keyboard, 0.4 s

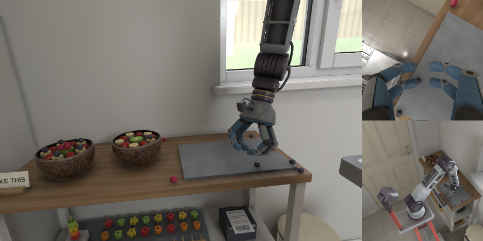R 174 269 535, -29 93 -21, -59 0 81, 24, tips 18 -20 130, 18 20 131, -18 20 131, -18 -20 130. Camera 329, -2 29 96, 100 5 0

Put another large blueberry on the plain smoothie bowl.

> d15 f6 s4 q1
